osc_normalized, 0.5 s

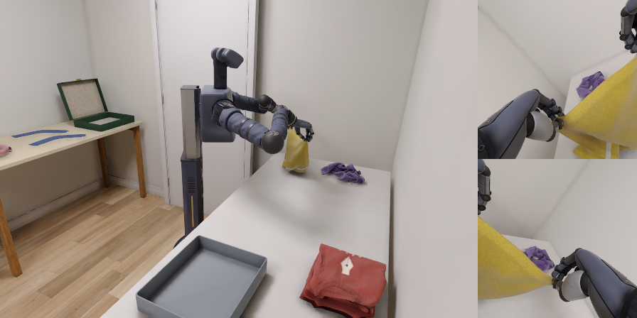R 495 -137 257, 29 8 -95, 92 26 30, 0, tips 15 46 121, 21 59 125, 4 60 126, -13 53 122, -28 55 110. L 460 98 256, 29 0 -96, -96 0 -29, 0, tips 16 -45 122, 24 -57 126, 4 -57 125, -13 -51 122, -28 -52 109. Base. Camera 60 -1670 742, 5 93 -36, 100 -5 2

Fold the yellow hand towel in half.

[0.065, -0.205, 0.439, 0.016, -0.113, -0.209, 1.00, 0.000, 0.000, 0.000, 0.000, 0.000, 0.000, 0.000, 0.000, 0.000, 0.000, -0.006, 0.000, 0.000, 0.000, 0.000, 0.159, -0.182, 0.435, -0.003, -0.122, 0.014, 1.00, 0.000, 0.000, 0.000, 0.000, 0.000, 0.000, 0.000, 0.000, 0.000, 0.000, 0.000, 0.000, 0.000, 0.000, 0.000, 0.000, 0.000, 0.000]
